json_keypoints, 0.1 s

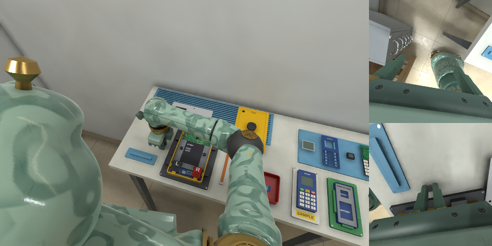R 473 -13 15, -1 0 -100, 98 -19 -1, 12. L 388 323 132, 0 0 -100, 0 -100 0, 110. Base. Camera 64 -167 751, 58 9 -81, 14 -99 -1
{"right": {"points": [473.8, -12.8, 135.0, 457.1, -9.9, 15.1, 488.5, -15.8, 14.8]}, "left": {"points": [388.5, 323.1, 251.8, 388.4, 258.1, 131.8, 388.3, 388.1, 131.8]}, "base": [0.0, 0.0, 0.000]}

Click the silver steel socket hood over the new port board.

{"right": {"points": [473.2, -13.4, 138.9, 462.4, -11.6, 19.0, 482.1, -15.3, 18.8]}, "left": {"points": [388.4, 322.9, 251.9, 388.4, 258.0, 131.8, 388.3, 388.0, 131.9]}}
